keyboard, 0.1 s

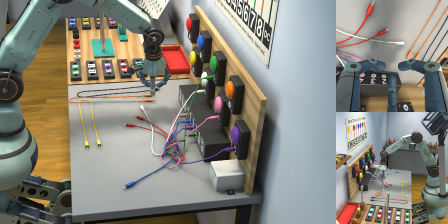R -22 874 1613, 2 98 20, 5 -20 98, 30, tips 0 -23 132, 20 12 132, -20 12 132. Base. Camera 988, 2 52 86, 100 -4 0

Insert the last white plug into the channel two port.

> a9 f6 w3 k1 q6 x1
